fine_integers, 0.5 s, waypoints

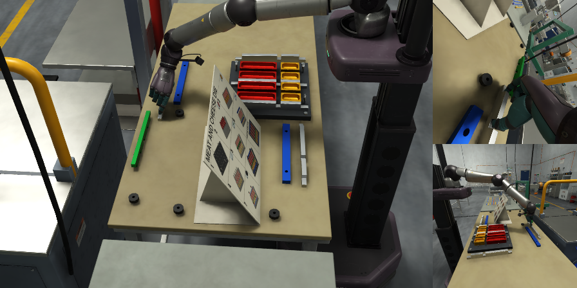R 700 -40 879, 29 0 -96, 1 100 0, 46, tips 15 2 125, 15 82 125, 6 43 72, -10 40 64, -21 39 57. Base. Camera 342 1354 2058, 9 -71 -70, -100 -9 -3
70007,-3995,87864,118,28425,-6,4581,1460,176,12471,1463,8184,12540,650,4330,7202,-995,4036,6396,-2136,3936,5748,0,0,0

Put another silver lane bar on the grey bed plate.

69813,-4093,92927,43,28412,-38,3011,1566,3303,12271,1780,5368,12015,651,4334,6633,-992,4030,5970,-2062,4037,5361,-1,11,1
